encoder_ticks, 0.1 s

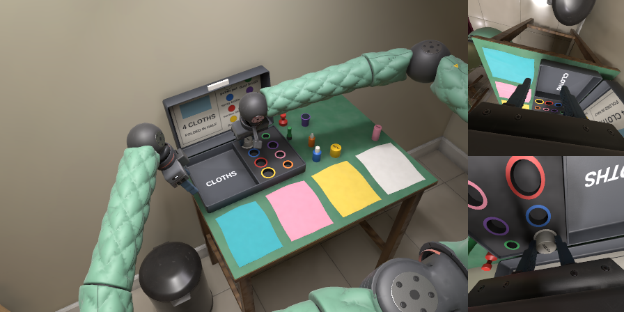R joints 98 -3 -99 83 78 -78 81, 768 323 56, 34 4 -94, -13 99 0, 36. L joints 103 91 -91 114 112 -90 -57, 579 553 155, 4 -34 -94, 99 12 0, 59. Torso joints 465. Camera -104 559 959, 66 -14 -73, -30 -95 -9
3160,2018,927,2992,2940,1160,2966,36,3225,3080,1007,3349,3317,1023,1395,59,465

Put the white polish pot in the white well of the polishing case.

3160,2019,927,2992,2941,1159,2965,48,3225,3080,1007,3349,3317,1023,1395,59,465
